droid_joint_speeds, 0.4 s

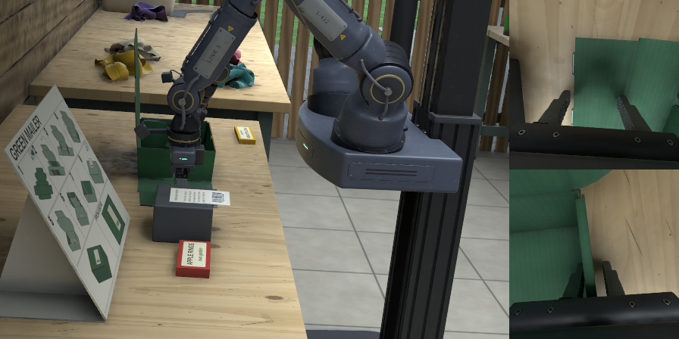R joints -35 61 -41 119 -21 -11 37, 473 -191 21, 41 -11 -91, -6 -99 9, 26. L joints -4 51 -11 102 -16 28 11, 465 193 15, 0 -7 -100, -1 -100 7, 70. Torso joints 533. Base. Camera 566 1884 637, -14 -94 -31, -99 12 9

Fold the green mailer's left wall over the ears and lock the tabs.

[0.00, 0.00, 0.00, 0.00, 0.00, 0.00, 0.00, 0.77, -0.08, -0.05, 0.00, 0.02, 0.02, 0.05, 0.05, 0.36, 0.000, 0.000, 0.000, 0.000]
